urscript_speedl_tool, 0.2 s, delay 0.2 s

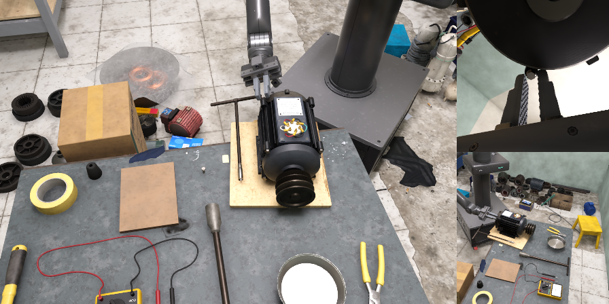R 83 708 771, -2 0 -100, 93 -36 -2, 15. Camera 871, -1 78 62, 100 1 0

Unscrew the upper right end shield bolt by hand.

speedl(in_tool([0.004, -0.007, -0.001, 0.00, 0.00, 1.69]), a=5)
rq_move(221)
